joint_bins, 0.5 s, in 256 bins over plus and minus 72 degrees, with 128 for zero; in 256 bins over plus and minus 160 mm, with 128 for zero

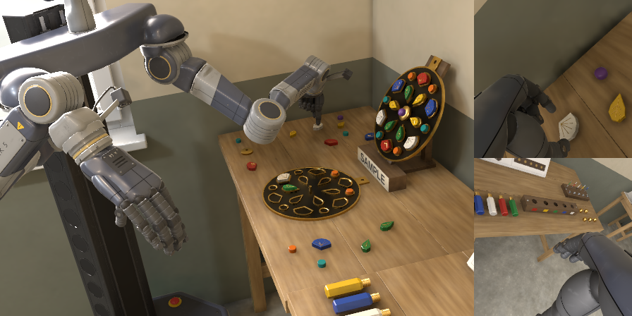R joints 69 85 -50 99 74 -97 22, 478 -349 314, 0 0 -100, 100 0 0, 96, tips 15 -12 123, 21 106 124, 4 106 125, -13 107 122, -28 104 102. L joints 12 60 77 78 -82 -67 45, 296 643 40, 0 0 -100, 58 -82 0, 25, tips 15 -19 124, 15 -75 125, 6 -43 74, -10 -41 66, -22 -39 59. Torso joints 526. Base. Camera 969 -790 752, -51 72 -47, 84 52 -12

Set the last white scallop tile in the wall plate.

128 128 128 128 128 128 128 255 128 128 128 128 128 128 128 128 128 128 128 128 128 128 128 128 123 129 124 130 131 134 42 128 122 128 128 133 128 128 128 128 128 128 128 128 128 128 128 128 128 128
